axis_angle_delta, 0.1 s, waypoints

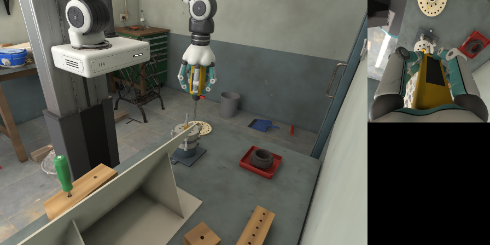R 477 92 1111, -1 0 -100, 89 -46 -1, 39, tips 0 -29 146, 26 -8 146, 16 22 146, -16 21 146, -26 -10 146. Base. Camera 852 -571 1408, -46 73 -50, 83 55 4

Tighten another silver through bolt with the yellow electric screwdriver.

position: 2.2 0.6 -0.3; rotation: 0.09 -0.99 0.05 0.6; gripper: 2.6; thumb: 0.0 3.1 -1.9; index: -3.8 1.2 -2.8; middle: -2.5 -3.4 -3.0; ring: 2.5 -3.2 -3.0; little: 3.8 1.4 -2.9
base: 0.0 0.0 0.0
